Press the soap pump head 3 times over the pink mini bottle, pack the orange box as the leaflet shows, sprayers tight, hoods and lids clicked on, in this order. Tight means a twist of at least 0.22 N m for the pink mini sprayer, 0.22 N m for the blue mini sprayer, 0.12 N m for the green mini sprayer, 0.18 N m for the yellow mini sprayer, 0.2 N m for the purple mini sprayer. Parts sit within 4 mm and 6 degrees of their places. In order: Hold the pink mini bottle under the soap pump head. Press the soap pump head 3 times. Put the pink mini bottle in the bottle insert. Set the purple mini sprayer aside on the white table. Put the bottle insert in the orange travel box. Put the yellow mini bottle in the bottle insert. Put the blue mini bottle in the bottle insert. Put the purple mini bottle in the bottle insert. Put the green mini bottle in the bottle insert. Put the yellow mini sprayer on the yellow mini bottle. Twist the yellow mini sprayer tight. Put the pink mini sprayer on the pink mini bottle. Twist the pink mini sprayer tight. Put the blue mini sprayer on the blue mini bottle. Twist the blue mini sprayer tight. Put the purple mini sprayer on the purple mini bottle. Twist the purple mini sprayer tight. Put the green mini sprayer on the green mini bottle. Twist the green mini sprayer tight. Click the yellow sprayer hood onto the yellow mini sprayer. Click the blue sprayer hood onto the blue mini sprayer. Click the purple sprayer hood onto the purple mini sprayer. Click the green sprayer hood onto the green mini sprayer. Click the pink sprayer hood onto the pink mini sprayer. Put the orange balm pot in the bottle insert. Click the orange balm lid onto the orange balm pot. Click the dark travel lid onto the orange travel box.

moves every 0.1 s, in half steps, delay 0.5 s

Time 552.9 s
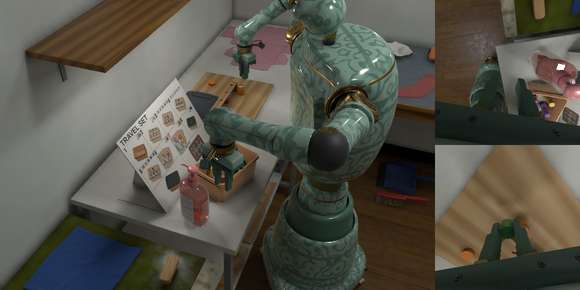C539 R524764694500600500560500420020e582664691 L498720474500600500428500569029e554652429

R470488412497466501500
R490490406499466502500
R503490402500466500500
R511492401500466500500
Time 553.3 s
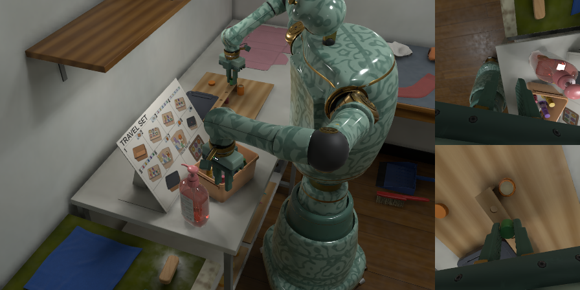C539 R510760676500600501579500438020e571670693 L498720474500600500428500569029e554652429

R516492399500466500500
R519492398498466499500
R519492398498466499500
R518492400500466500500e427540467
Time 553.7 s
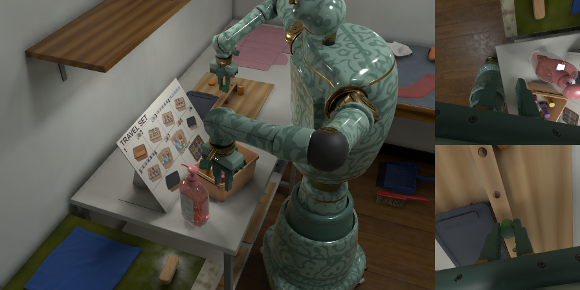C539 R502758654500600500593500464020e558679692 L498720474500600500428500569029e554652429

R516492399500466500500e419538456
R516492399500466500500
R518492400498466499500
R516492399498466499500
